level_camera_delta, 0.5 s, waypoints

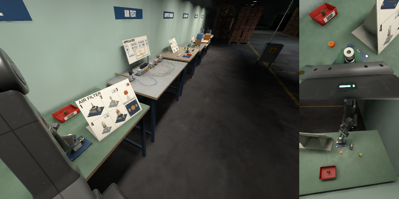R -464 575 418, -16 64 75, 98 0 21, 26. Base. Camera 677, 0 58 81, 100 0 0

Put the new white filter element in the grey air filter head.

R500515500500500500524 B500500500
